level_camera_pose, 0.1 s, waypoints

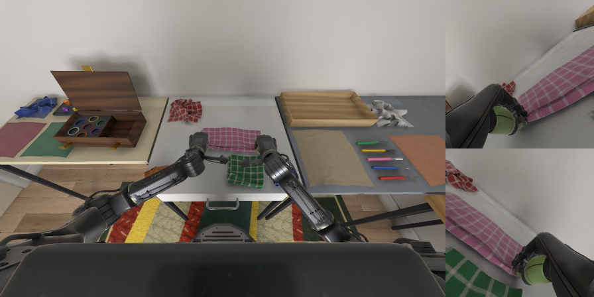R 159 556 392, 0 91 41, 1 -41 91, 0, tips 15 41 124, 22 50 126, 4 50 125, -13 47 121, -27 49 109. L -81 556 409, 0 91 42, -1 42 -91, 0, tips 15 -40 125, 21 -53 126, 5 -50 125, -13 -47 121, -28 -49 109. Base. Head 0 55. Camera 1362, 0 82 57, 100 0 0
R540639348500591541501459591000t500500500i500500500m500500500r500500500l500500500 L480639352500591542499542409000t500500500i500500500m500500500r500500500l500500500 B500500500 E500500

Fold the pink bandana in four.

R540640346501595530500470595033t500480501i499521501m500519501r499525501l499524500 L480640351499595531499531405033t500519499i500481500m500481500r500476500l500475500 E499500
